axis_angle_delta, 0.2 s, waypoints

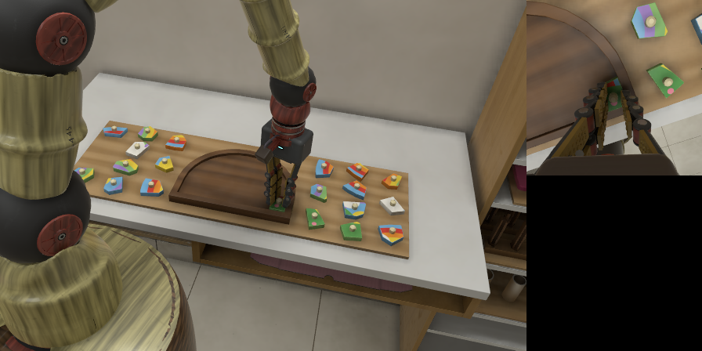R 492 -149 54, 0 0 -100, -13 -99 0, 18. Base. Camera -235 -397 792, 69 28 -67, 42 -91 5

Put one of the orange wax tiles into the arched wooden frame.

position: 0.2 -0.1 1.5; rotation: 0.08 0.22 -0.97 0.3
base: 0.0 0.0 0.0
